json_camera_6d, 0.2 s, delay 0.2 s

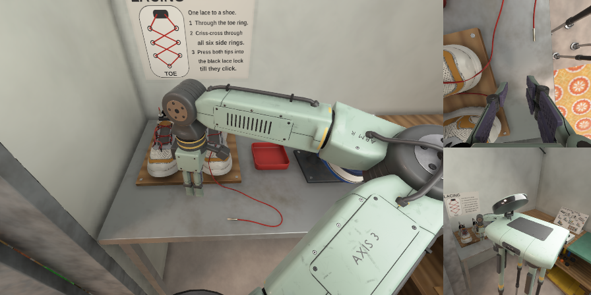R -67 98 535, 0 75 66, -16 65 -74, 36. Base. Head -17 41. Camera 515, 0 -75 -66
{"arm": {"position": [-0.067, 0.098, 0.535], "rotation": [0.987, 0.108, -0.120, -0.162, 0.654, -0.739], "gripper": 0.036}, "base": [0.000, 0.000, 0.000], "head": [-0.299, 0.722]}

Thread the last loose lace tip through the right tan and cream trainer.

{"arm": {"position": [-0.040, 0.113, 0.526], "rotation": [0.625, 0.514, -0.587, -0.780, 0.409, -0.473], "gripper": 0.036}, "base": [0.000, 0.000, 0.000], "head": [-0.298, 0.721]}
